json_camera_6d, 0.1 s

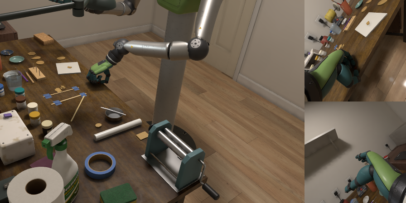R -425 -469 1393, -35 46 -81, -80 -60 1, 96, tips 15 -12 123, 21 106 124, 4 106 125, -13 107 122, -28 104 102. L -254 -80 1425, -10 87 49, 98 -1 22, 8, tips 17 -30 106, 18 -63 107, 6 -43 74, -10 -40 66, -22 -39 60. Camera 764, 11 -82 -57
{"right": {"position": [-0.425, -0.469, 1.393], "rotation": [0.486, -0.653, -0.581, -0.799, -0.602, 0.008], "gripper": 0.096, "thumb": [0.015, -0.012, 0.123], "index": [0.021, 0.106, 0.124], "middle": [0.004, 0.106, 0.125], "ring": [-0.013, 0.107, 0.122], "little": [-0.028, 0.104, 0.102]}, "left": {"position": [-0.254, -0.080, 1.425], "rotation": [-0.191, -0.501, 0.844, 0.976, -0.009, 0.215], "gripper": 0.008, "thumb": [0.017, -0.030, 0.106], "index": [0.018, -0.063, 0.107], "middle": [0.006, -0.043, 0.074], "ring": [-0.010, -0.040, 0.066], "little": [-0.022, -0.039, 0.060]}}

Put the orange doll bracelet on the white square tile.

{"right": {"position": [-0.426, -0.469, 1.393], "rotation": [0.486, -0.653, -0.581, -0.799, -0.601, 0.008], "gripper": 0.096, "thumb": [0.015, -0.012, 0.123], "index": [0.021, 0.106, 0.124], "middle": [0.004, 0.106, 0.125], "ring": [-0.013, 0.107, 0.122], "little": [-0.028, 0.104, 0.102]}, "left": {"position": [-0.253, -0.080, 1.425], "rotation": [-0.192, -0.499, 0.845, 0.977, -0.011, 0.215], "gripper": 0.009, "thumb": [0.017, -0.030, 0.106], "index": [0.018, -0.064, 0.108], "middle": [0.006, -0.043, 0.075], "ring": [-0.010, -0.040, 0.067], "little": [-0.021, -0.039, 0.060]}}
